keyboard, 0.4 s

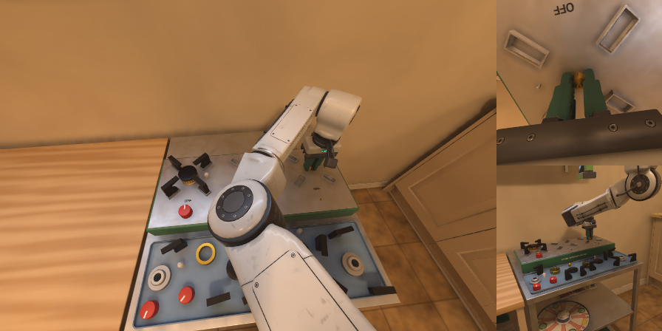R 214 461 334, 0 100 0, -100 0 -9, 16. Base. Head 10 54. Camera 1328, 0 81 59, 100 0 0

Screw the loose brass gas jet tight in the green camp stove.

> a1 s1 e21 x16
